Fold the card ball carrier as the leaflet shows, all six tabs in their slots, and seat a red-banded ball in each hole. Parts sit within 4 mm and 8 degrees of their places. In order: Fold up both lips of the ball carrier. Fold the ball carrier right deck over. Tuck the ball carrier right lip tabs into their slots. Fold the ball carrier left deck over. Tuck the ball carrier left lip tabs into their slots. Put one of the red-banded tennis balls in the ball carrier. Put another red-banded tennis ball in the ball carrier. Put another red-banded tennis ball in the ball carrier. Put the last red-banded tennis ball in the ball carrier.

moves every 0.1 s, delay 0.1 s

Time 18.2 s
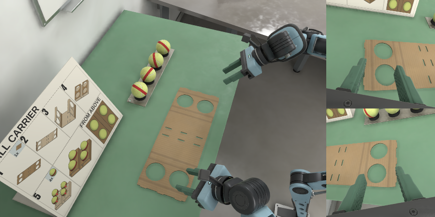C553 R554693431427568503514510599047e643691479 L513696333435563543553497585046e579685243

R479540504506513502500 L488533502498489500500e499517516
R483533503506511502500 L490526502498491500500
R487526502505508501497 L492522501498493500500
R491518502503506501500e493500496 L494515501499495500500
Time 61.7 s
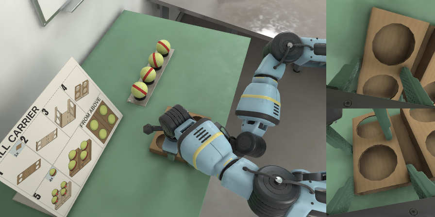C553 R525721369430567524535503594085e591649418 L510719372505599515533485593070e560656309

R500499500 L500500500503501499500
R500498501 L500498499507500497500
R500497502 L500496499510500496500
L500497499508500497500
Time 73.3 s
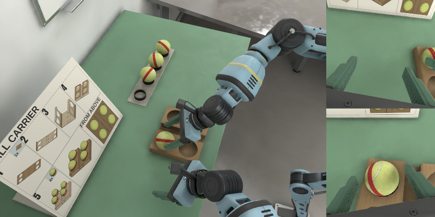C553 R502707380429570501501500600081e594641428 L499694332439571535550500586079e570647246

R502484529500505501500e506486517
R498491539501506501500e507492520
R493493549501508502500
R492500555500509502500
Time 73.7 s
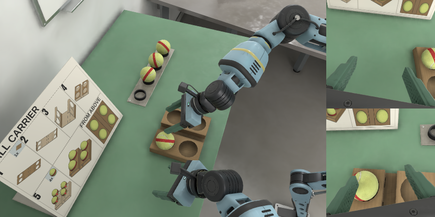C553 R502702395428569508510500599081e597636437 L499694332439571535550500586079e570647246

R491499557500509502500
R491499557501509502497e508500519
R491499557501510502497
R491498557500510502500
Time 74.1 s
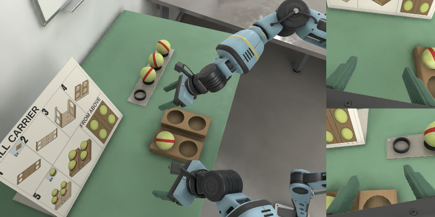C553 R498701417428567517522500598078e599637444 L499694332439571535550500586079e570647246

R492501557500509502500
R492503555501508502500
R493505548501507501500e503507508
R494506541500506501500
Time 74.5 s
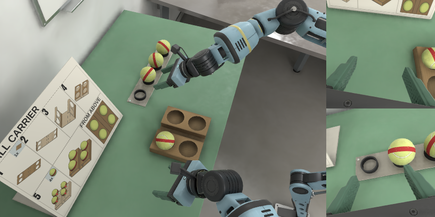C553 R495702441429565526535500594078e602641451 L499694332439571535550500586079e570647246

R495504529500504501500
R497504519500503501500
R499503509
hold
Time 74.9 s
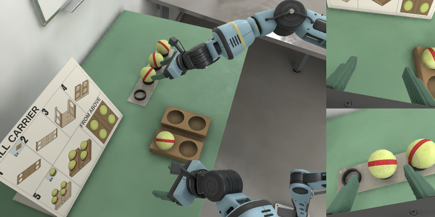C553 R493704452430564530540501592078e603644452 L499694332439571535550500586079e570647246

hold
hold
R495503502
R489507505
R484512508
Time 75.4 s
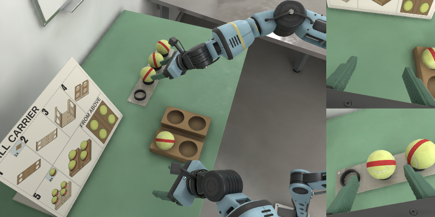C553 R492705453430564530540501592078e601646451 L499694332439571535550500586079e570647246

R481515509
R482515508
R486513506
R491509504
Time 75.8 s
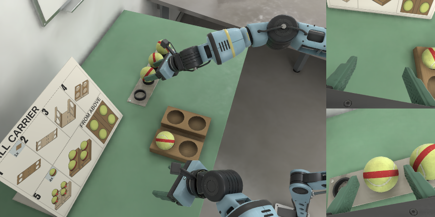C553 R485711457430564530540501592078e598654444 L499694332439571535550500586079e570647246

R494506502
hold
hold
hold
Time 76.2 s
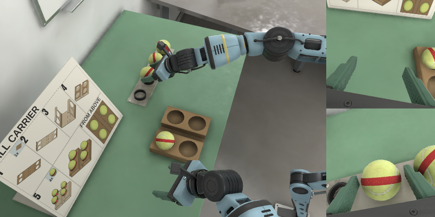C553 R482713458430564530540501592078e596660439 L499694332439571535550500586079e570647246

hold
R500500500500500500497
hold
R500500500500500500497
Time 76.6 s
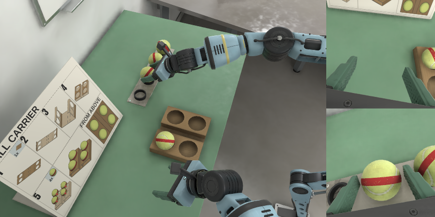C553 R482713458429564530540501592075e596660439 L499694332439571535550500586079e570647246

hold
R500500500500500500497
hold
R500500500500500500497
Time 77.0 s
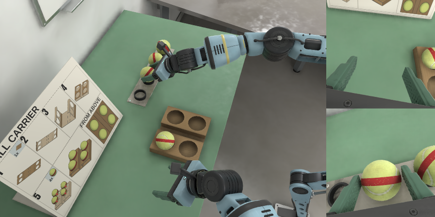C553 R482713458429564530540501592069e596660439 L499694332439571535550500586079e570647246

hold
R500500500500500500497
hold
hold
R500500500500500500497
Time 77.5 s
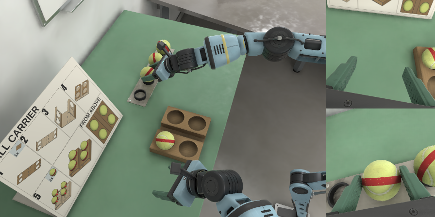C553 R482713458429564530540501592063e596660439 L499694332439571535550500586079e570647246

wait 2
R500500500500500500497
R500499500
R500496500
R500492500500500500497
R501487499
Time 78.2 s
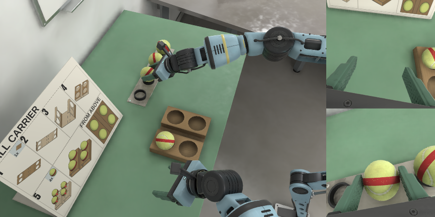C553 R482713458429564530540501592060e596660439 L499694332439571535550500586079e570647246

R502482496500499500500
R506481489500497499497
R511484481500495499500
R516490471500493498500
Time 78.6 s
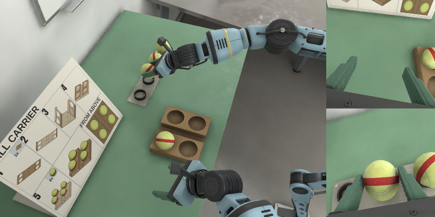C553 R484705454429565528537500593057e598650445 L499694332439571535550500586079e570647246

R521496463500492498500e509475515
R524500457499490498497e508476512
R525502455499489498500e508482511
R526504453499489497500e507486507
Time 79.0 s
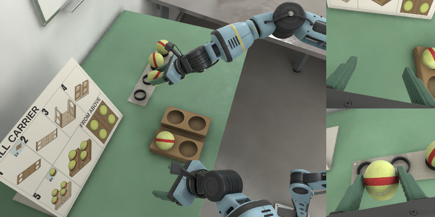C553 R493704438428566519525500597056e602641451 L499694332439571535550500586079e570647246

R526503453499490497500
R526503453500490497500
R525503455500490498500
R522503460499492498500
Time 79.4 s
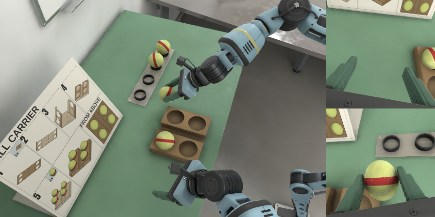C553 R503705420428569509512499599055e604637452 L499694332439571535550500586079e570647246

R518503467499494498500
R513502476499495499500e497496494
R508502484
R504501493500499500500
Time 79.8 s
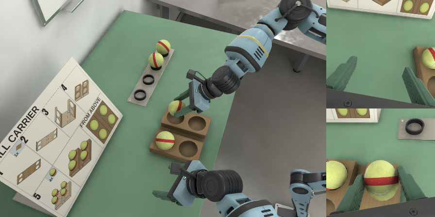C553 R512706405429570501501500600055e603636450 L499694332439571535550500586079e570647246

hold
hold
R500500500
hold
R497503501
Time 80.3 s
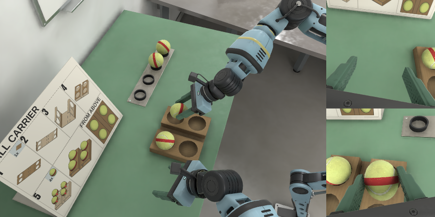C553 R512706404429570500501500600055e603636450 L499694332439571535550500586079e570647246

R494506502
R493510502
R493513502
R495514502
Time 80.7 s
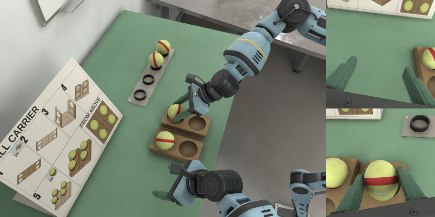C553 R510710405429571500501500600055e602638450 L499694332439571535550500586079e570647246

R498513501
R500510500 L500500500
R500507500
hold
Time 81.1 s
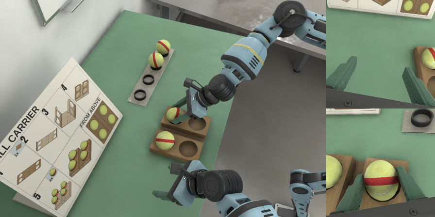C553 R509715405429570500501500600055e601642449 L499694332439571535550500586079e570647246

R500501500500500500525
hold
hold
hold
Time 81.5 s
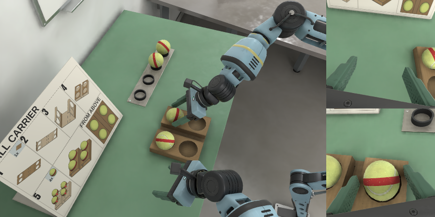C553 R509715405429570500501500600080e601643449 L499694332439571535550500586079e570647246

hold
hold
hold
R502497500
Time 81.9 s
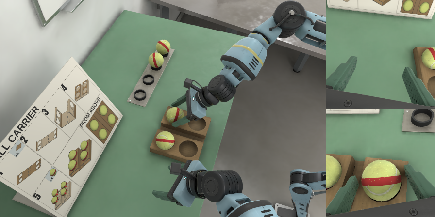C553 R509715405429570500501500600080e601643449 L499694332439571535550500586079e570647246

R504492500
R506485500e504487503
R507481501e506484505
R507478507500501500500e509483509
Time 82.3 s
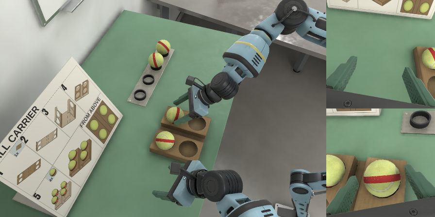C553 R511709405429570500501500600080e603638451 L499694332439571535550500586079e570647246

R506480515500502499500e509486510
R501481526500504500500e511488513
R497489536500505500500e511493514
R493493545500507500500e510497514
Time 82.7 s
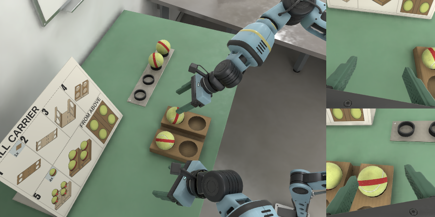C553 R512703413429570503505500600080e606634454 L499694332439571535550500586079e570647246

R490497551500508500500e509502514
R489498554500508500500
R490499555500508500500e509514517
R490499555500508500500
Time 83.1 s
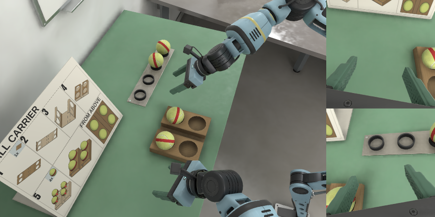C553 R508701438430570512518500598080e611636462 L499694332439571535550500586079e570647246

R490499555500508500500
R489500554500508500500
R490502552500508500500
R491505546500506500500
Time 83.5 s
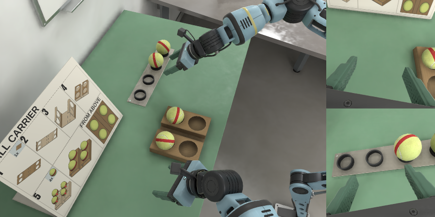C553 R503701462432571520529501596080e613641466 L499694332439571535550500586079e570647246

R493505539501505500500e497507498
R495505527501504500500
R496503517
R498503508
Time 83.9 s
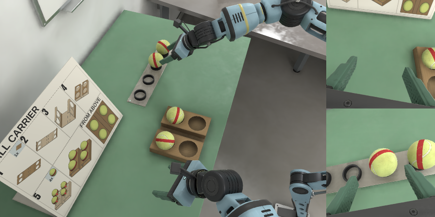C553 R501703474434571524534500594080e611644465 L499694332439571535550500586079e570647246

hold
hold
hold
R495504502
R490510504
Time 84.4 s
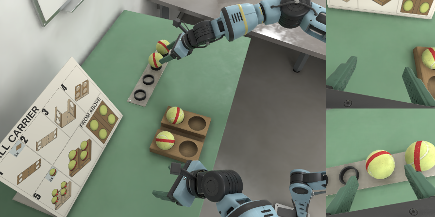C553 R501704475434571524534500594080e611645464 L499694332439571535550500586079e570647246

R484516504
R481518505
R482518505
R485515505
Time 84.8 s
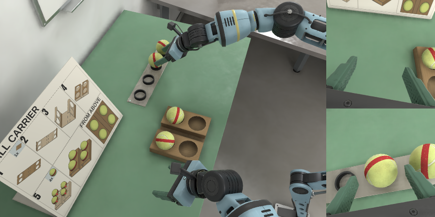C553 R494710477434571524534500594080e604655455 L499694332439571535550500586079e570647246

R490511504
R495507502
R498503501
hold
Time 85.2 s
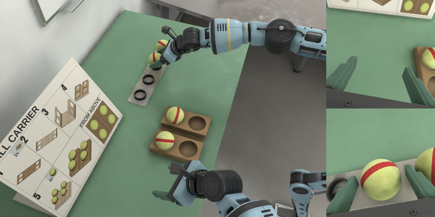C553 R490714479434571524534500594080e601661449 L499694332439571535550500586079e570647246

hold
R500500500500500500497
hold
R500500500499500500497
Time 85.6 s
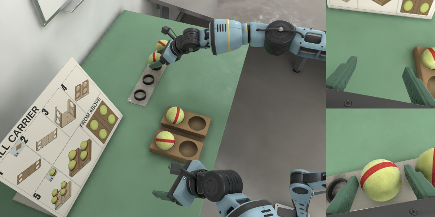C553 R490715479434571525534500594077e600661449 L499694332439571535550500586079e570647246

hold
R500500500500500500497
hold
R500500500500500500497
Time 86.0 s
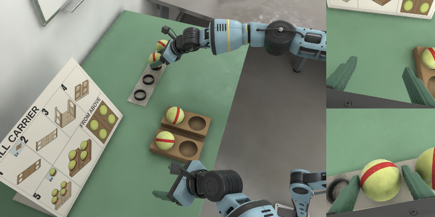C553 R490715479434571524534500594071e600661449 L499694332439571535550500586079e570647246

hold
R500500500500500500497
hold
R500500500500500500497
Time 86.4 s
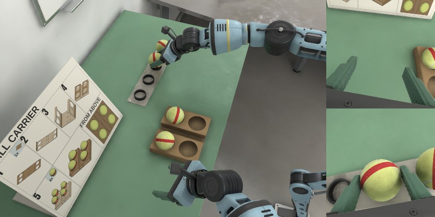C553 R490715479434571524534500594066e600661449 L499694332439571535550500586079e570647246

hold
hold
R500500500500500500497
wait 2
R500500500500500500497
R500499500
R500496500
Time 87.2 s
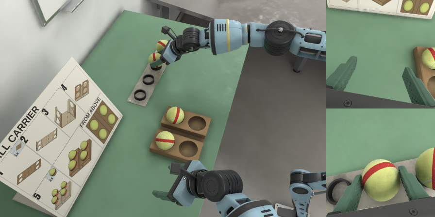C553 R490715479434571524534500594060e600661448 L499694332439571535550500586079e570647246

R500491500500500500497
R500485500
R500478501
R500473500
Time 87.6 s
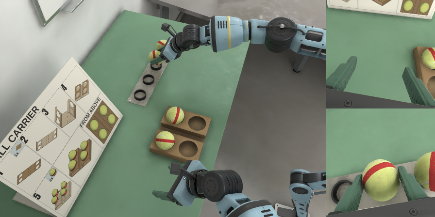C553 R490709479434571524534500594058e601657450 L499694332439571535550500586079e570647246

R500470498500500500497
R502472492
R504476486500499500500
R507483475500497500500
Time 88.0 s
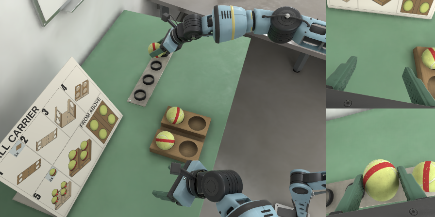C553 R490698476434571524534500594057e602651453 L499694332439571535550500586079e570647246

R510490465500496500500
R513496456500496500497
R515499451500495500500
R516501448500495500500e505480501
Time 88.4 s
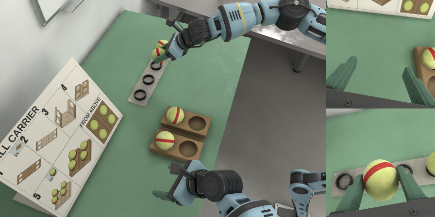C553 R495694460432571520529500596056e607642458 L499694332439571535550500586079e570647246

R515501448500495500500
R515501448500495500500
R515501449500495499500
R515501448499495499500
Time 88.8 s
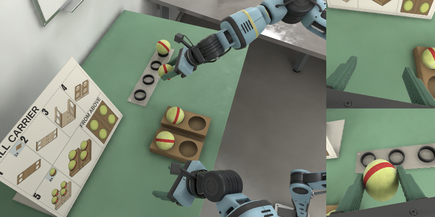C553 R502695438431570516522500598055e608635458 L499694332439571535550500586079e570647246

R515501448499495500500e494492488
R515501448500495500500e494490485
R515501448500495500500
R515501448500495500500
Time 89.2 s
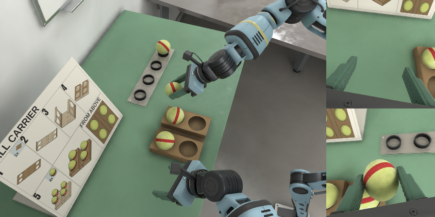C553 R508695416430571510515500599055e606631453 L499694332439571535550500586079e570647246

R515501449500495500500
R516503449500495500500e490496478
R515506450500495500500e490498477
R514511451500495500500e489503476
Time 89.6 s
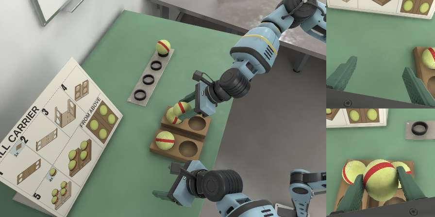C553 R516696391429570504506500600055e601630443 L499694332439571535550500586079e570647246

R514517454500496499500e488507474
R512517460500497500500
R510518468
R507515478499499500500
